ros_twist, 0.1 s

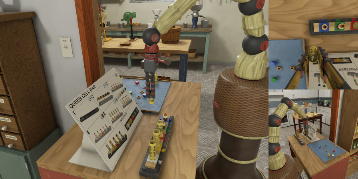R 631 174 153, 0 -1 -100, 36 93 -1, 24. Base. Camera 750 1093 595, -3 -91 -42, -100 5 -4

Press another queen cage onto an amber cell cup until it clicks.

twist: {linear: {x: -0.057, y: 0.226, z: 0.034}, angular: {x: 0.00, y: 0.00, z: 0.00}}
gripper: {position: 0.015}
cmd_vel: {linear: {x: 0.000, y: 0.000}, angular: {z: 0.00}}
